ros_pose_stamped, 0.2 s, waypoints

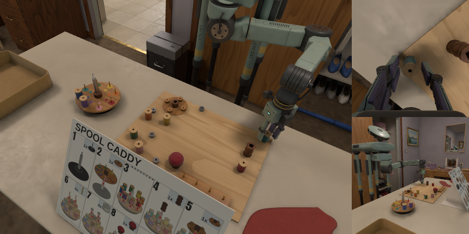R 517 347 48, 0 0 -100, 78 -63 0, 43. Base. Camera 1168 325 709, -60 -32 -73, -52 85 5
pose: {position: {x: 0.5171, y: 0.3470, z: 0.0483}, orientation: {x: 0.902, y: 0.431, z: -0.001, w: 0.001}}
gripper: {position: 0.0434}
base: {forward: 0.0000, left: 0.0000, turn_left: 0.000}

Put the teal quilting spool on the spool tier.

pose: {position: {x: 0.5172, y: 0.3471, z: 0.0486}, orientation: {x: 0.902, y: 0.431, z: -0.001, w: 0.001}}
gripper: {position: 0.0204}
